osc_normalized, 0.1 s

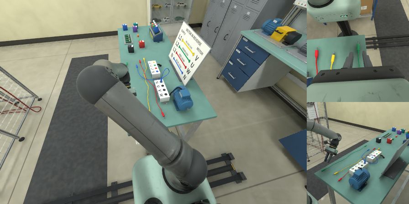R 402 187 79, -64 -1 -77, 0 100 -1, 28. Camera 5 134 653, 58 -13 -80, -22 -98 0

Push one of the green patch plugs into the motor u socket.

[0.002, -0.004, -0.006, 0.008, 0.003, -0.008, 0.50]
